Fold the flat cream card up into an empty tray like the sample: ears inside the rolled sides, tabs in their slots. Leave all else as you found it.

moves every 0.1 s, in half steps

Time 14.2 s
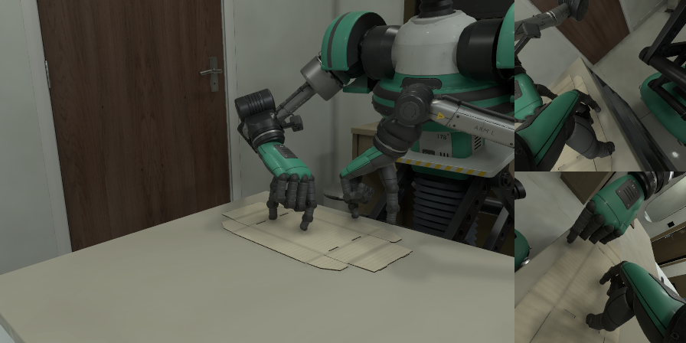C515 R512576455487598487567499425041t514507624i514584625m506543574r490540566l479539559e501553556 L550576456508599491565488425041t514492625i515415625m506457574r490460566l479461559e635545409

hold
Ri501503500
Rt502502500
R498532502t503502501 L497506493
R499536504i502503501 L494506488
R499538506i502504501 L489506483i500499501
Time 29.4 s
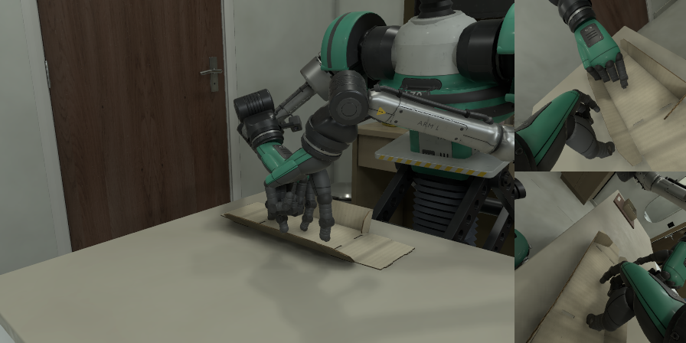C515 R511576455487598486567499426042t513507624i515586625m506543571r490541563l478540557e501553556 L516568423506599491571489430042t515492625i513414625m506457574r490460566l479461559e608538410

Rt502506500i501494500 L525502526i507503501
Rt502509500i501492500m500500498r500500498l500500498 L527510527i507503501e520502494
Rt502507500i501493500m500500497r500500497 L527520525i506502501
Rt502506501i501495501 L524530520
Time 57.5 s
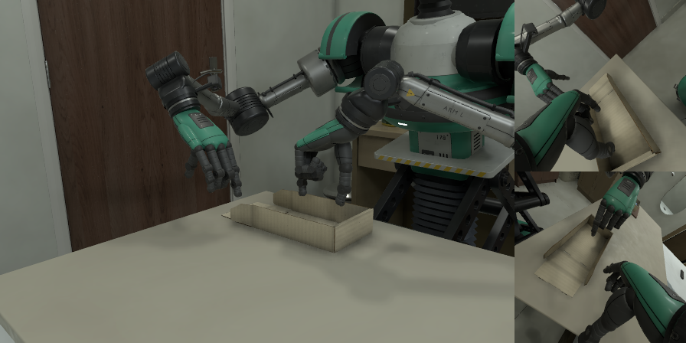C515 R476562465494600506573509432088t517482621i516611622m505557601r488560606l475576606e492539546 L526563448490599490572500430043t515493624i515414625m506456574r490460566l479461559e621543409

Rt499506502i499495502r502480461l504463455
Rt499502501r501496481
Rm500499497l501500492
Rt499500500r500500498l501500498
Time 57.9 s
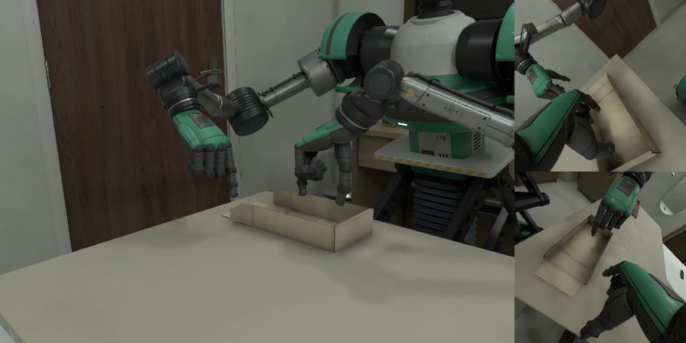C515 R476562465494600506573509432072t515488623i515606624m506543575r490540567l479538562e492539546 L526563448490599490572500430043t515493624i515414625m506456574r490460566l479461559e621543409

Rr500500499l501500498
R500500498t500510501i500495501r500500499 L500508498
R500502492502500498500t500515502i500490502 L499526496
R501510488505502497500t500515501i500488501 L499542496
R500520492505502495500t500512500i500487500 L498544498
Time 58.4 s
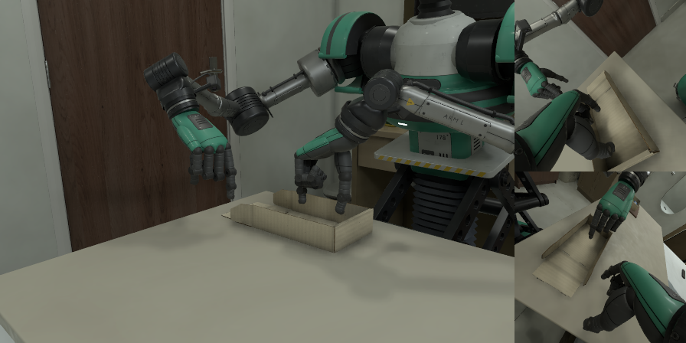C515 R476563463495600507572509432053t515501625i515595626m506543575r490540566l479539560e492539544 L526568447490599490572500430043t515493624i515414625m506456574r490460566l479461559e622544409

R501528496506500493500t500504500i500490500 L500542500
R500530500508500494500t500503500i500495500 L500540500500500500500
R498530500508500494500t500508500i500494500m500500499r500500499l500501499 L502538500
R498526500507502495500t500501500i500499500r500501500 L500534500
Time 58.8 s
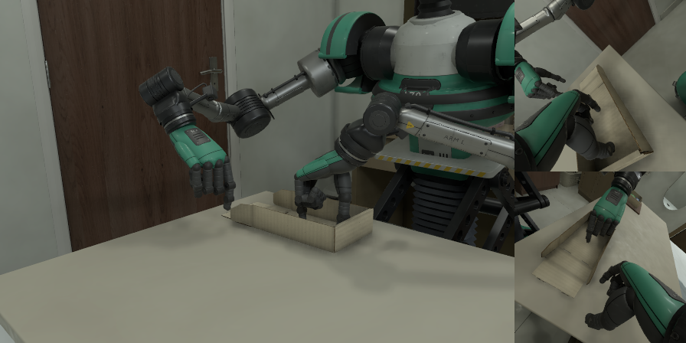C515 R476569463500599512573509432040t515509625i515585625m506543574r490540566l479539560e493540542 L526576447490599490572500430043t515493624i515414625m506456574r490460566l479461559e624547411

R500522498505502495500t500499500r500501500 L500530500
R500520498r500500501 L502536500
R498516498 L503542497t501498501
L501542496
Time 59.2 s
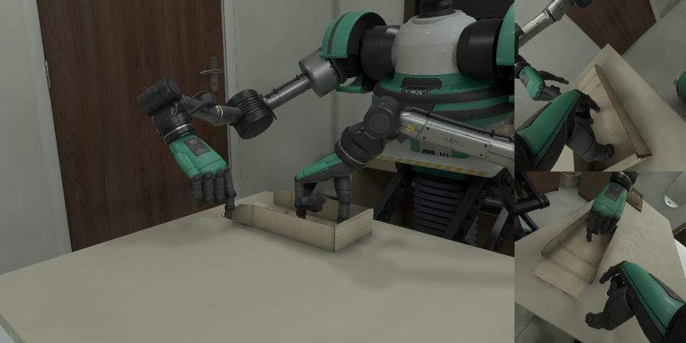C515 R477573463502599514572509431041t515508625i515585625m506543574r490540566l479539559e494541541 L526577448489599489572500431045t513495624i514415625m506456574r490460566l479461559e624547411

Lt503497501
Lt503496501i502499501
Lt504495501i503498501
hold
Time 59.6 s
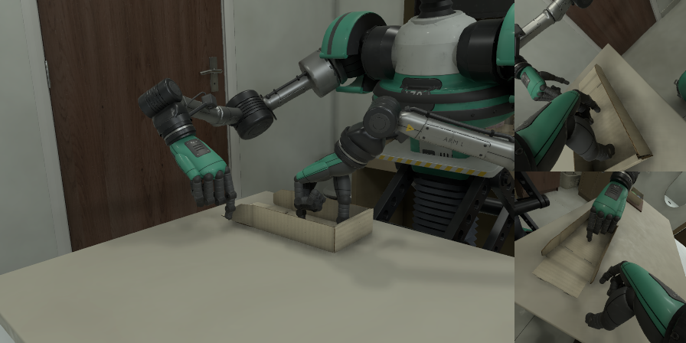C515 R477573463502599514572509431041t515508625i515585625m506543574r490540567l479539559e494541541 L525577448489599489572500431045t513495624i514415625m506456574r490460566l479461559e624547411

R495502497 Lt504494502
R493502494 Li503497501
R492502492 Lt504494501
Lt504493501
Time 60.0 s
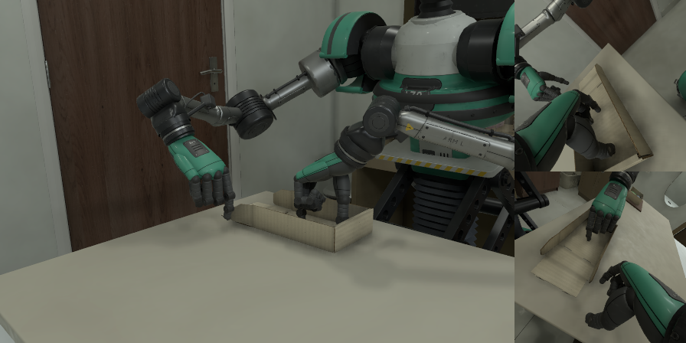C515 R476573463502599514572509431041t515508625i515585625m506543574r490540567l479539559e493540540 L525577448489599489572500431044t514494625i515415626m506456574r490460566l479461559e623547411

Lt502492500i501507500m500500499r500500499
Lt502483499i502518498m500500497r500500497l500499498
Lt502473497i502528496l501500497
R501504513 Lt503474498i503524497m500500497r500500497l501500497
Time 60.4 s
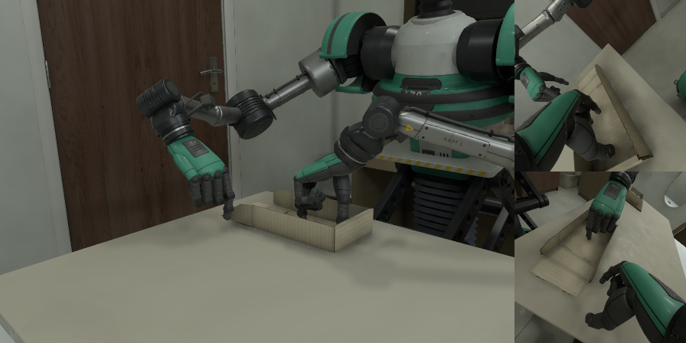C515 R476573463502599514572509431041t515508625i515585625m506543574r490540567l479539559e493540540 L525577448489599489572500431038t513494624i514425625m506456572r490460564l479461557e624547411

R511504533 Lt502478499i502513499m500500497r500500497l501499498
R523506544 Lt503488500i501497501m500500497r500500497l500500498
R534504540 Lt503496501i500490502m500500497r500500497l500500498
R541502526500498502500 Lt503501501i499487502m500500497r500500497l500500498
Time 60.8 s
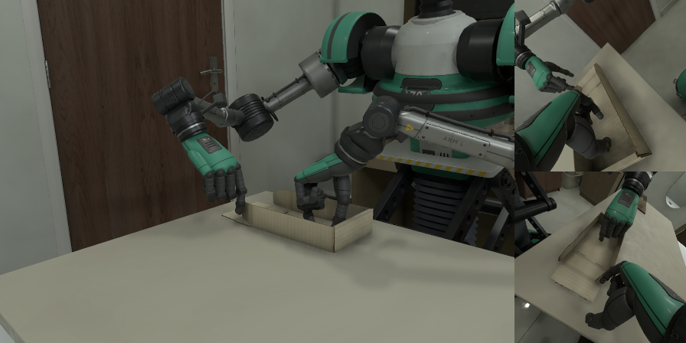C515 R483573472501599514572509431041t515508625i515585625m506543574r490540567l479539559e494544550 L526577447490599488572499431023t512483623i516434623m506456567r490460560l479461554e624547411

R549500511495498505500 Lt503503501i499485502m500500497r500499498l500499498
R548500494492498506500 Lt503505501i499484502m500500499l500499499
R547500484490498506500 Lt503506501i499484502m500500501r499498501l500499501
R537502473492500506500 Li499484502m500500503r499499502l500500502
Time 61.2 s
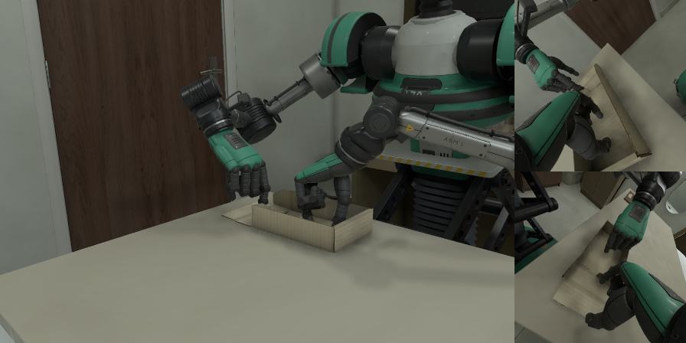C515 R493572470495600508573509432041t515508625i515585626m506543574r490540567l479539559e496547555 L526577448489599488572500431025t512484623i516432623m506456567r490459559l479459554e624547411

R528502465495500505500i499501500 Lt503506501i499484502m500500503r500500503l500501503
R519504461497500503500 Lt503507501m500500503
R509502461 Li499484502m500500503r500500502l501501502
R502502466 Lr500500502
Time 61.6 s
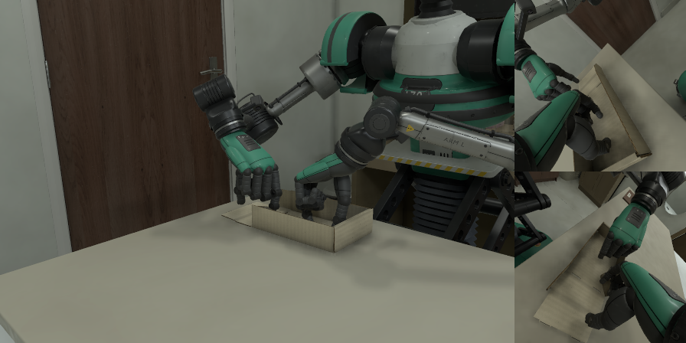C515 R497572463493600506572509431042t515508625i515585626m506543574r490540567l479539559e497548551 L526577448489599489572500430026t512484623i516431623m506456571r490459562l479461556e624547411

R498502473 Li499484502m500500502l500500501
R496504481 Ll500500501
Li499484502r500500501
R495484503
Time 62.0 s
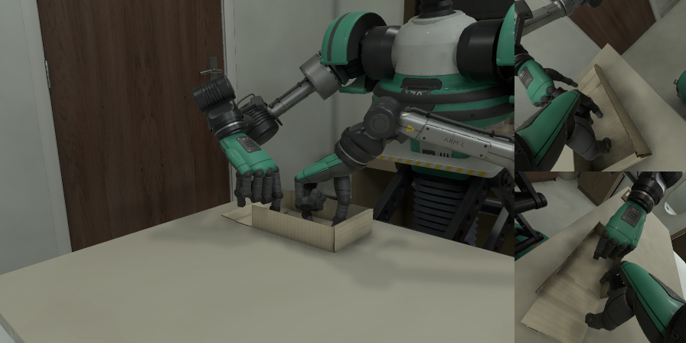C515 R497572460493600506572509431042t515508625i514585626m506543574r490540567l479539559e497548548 L526577448489599489572500430026t512484623i516431623m506456572r490459564l479461558e624547411

R496454518i501500500 Li499484502m500500501
R500446547495500503500 Ll500500501
R504462585490498506500
R510486609488498510500
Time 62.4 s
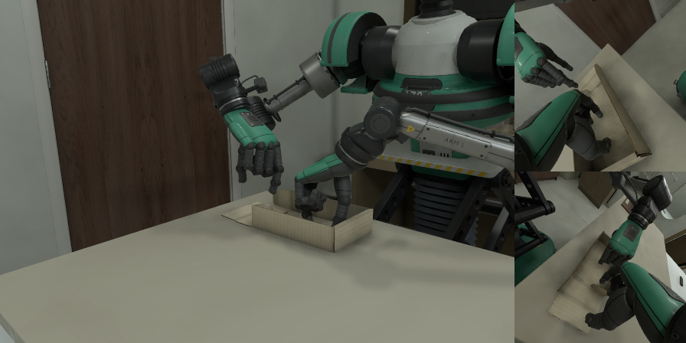C515 R498562473489599501572508431042t515508625i515585626m506543574r490540567l479539559e495546557 L526577448489599489572500430026t512484623i516431623m506456573r490459564l478461558e624547411

R519502615487498511500
R531518601490498510500 Lt503507502
R537532582492498506500
R529546552
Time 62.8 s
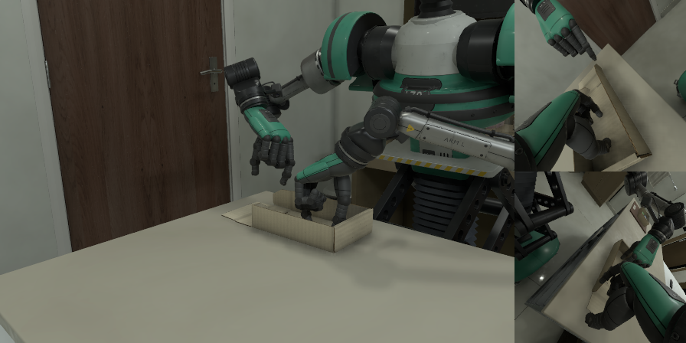C515 R505566493481598493572509431042t515508625i515585626m506543574r490540567l479539559e501541586 L526577448489599489572500430027t512484623i516429624m506456573r490459564l478461558e624547411

R512554521
R485546495
R462526479500500500500
R452508467
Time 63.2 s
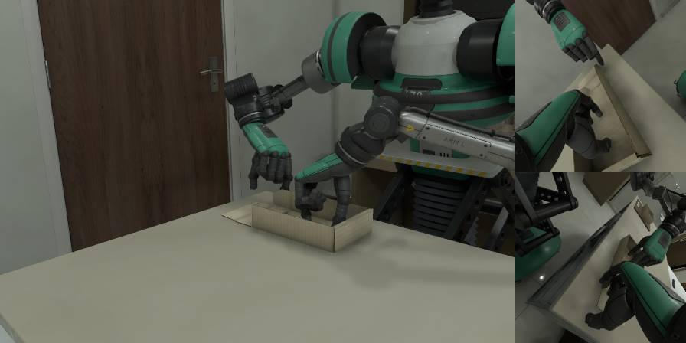C515 R501573492481598493572509431042t515508625i515585626m506543574r490540567l479539559e504541590 L526577448489599489572500430027t512484623i516428624m506456573r490459564l478461558e624547411

R459502456 L501542494
R471500446505500497500
R486498444510500492500i499500500
R501498443513502489500
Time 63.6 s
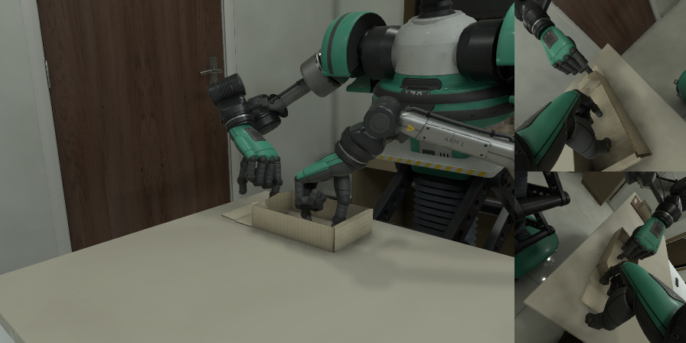C515 R497573482485599497573509432041t515508625i515585626m506543574r490540567l479539559e500547577 L526577448489599489572500430027t512484623i516428624m506456573r490459564l478461558e624547411

R514498448515502487500
R524500456513502489500
R528500465510502492500
R531502478505502495500
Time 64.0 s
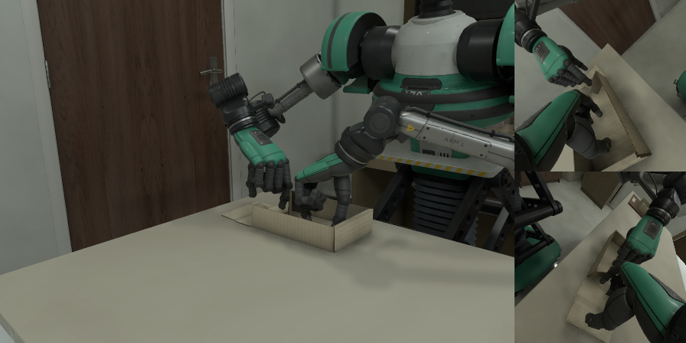C515 R503572475493600505572509431041t515508625i515585626m506543574r490540567l479539559e498549563 L526577448489599489572500430027t512484623i516428624m506456573r490459564l478461558e624547411

R532502487
R528504494500500498500
R521504497
R511504496
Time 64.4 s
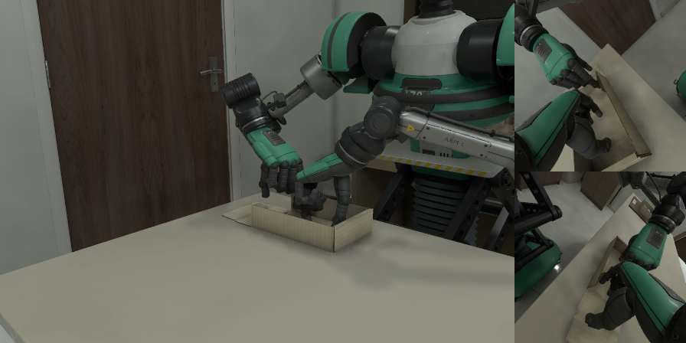C515 R509572474493600506572509431041t515508625i515585626m506543574r490540567l479539559e499551562 L526577448489599489572500430027t512484623i516428624m506456573r490459564l478461558e624547411

R503502497
hold
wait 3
R495504497
R495506497
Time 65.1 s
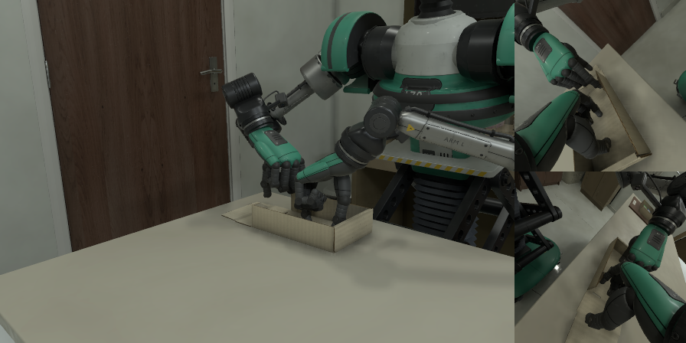C515 R510572474493600506572509431042t515508625i515585626m506543574r490540567l479539559e499551562 L526577448489599489572500430027t512484623i516428624m506456573r490459564l478461558e624547411

R497506497
hold
Ri501500500
hold
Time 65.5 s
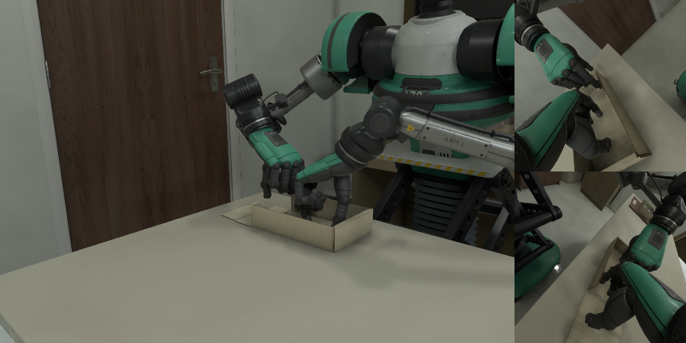C515 R510573474493600506572509431042t515508625i515585626m506543574r490540567l479539559e499551562 L526577448489599489572500430027t512484623i516428624m506456573r490459564l478461558e624547411

R495496497503502503500
R486466497512510511500 L503540497
R475440503517526516500 L502540498
R460446524514558511500
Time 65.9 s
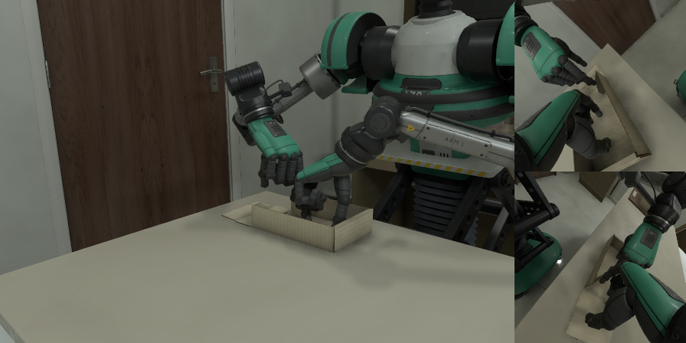C515 R507566475488598513565518427042t515508625i515585626m506543574r490540567l479539559e497548559 L526577448489599489572500430027t511484623i515428624m506456573r490459564l478461558e624547411

R447472545505588503500
R440498558500602500500
R439514554500606500500
R443530536500606500500
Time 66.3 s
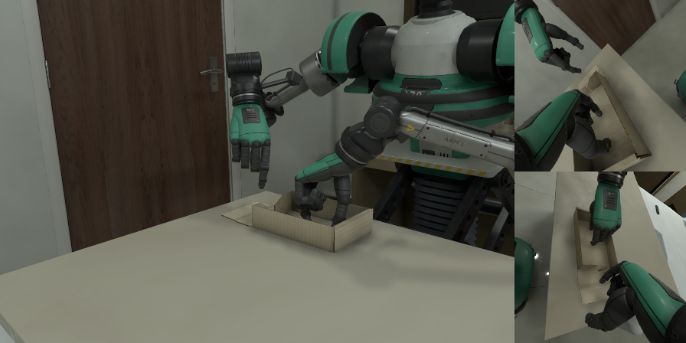C515 R497563486499598520504520402042t515508625i515585626m506543574r490540567l479539559e498543576 L526577448489599489572500430028t511485624i515427624m506456573r490459564l478461558e624547411

R450542522498606500500e522504546
R470552516491602504500e530516541
R493554513486590509500
R505546503490554508500
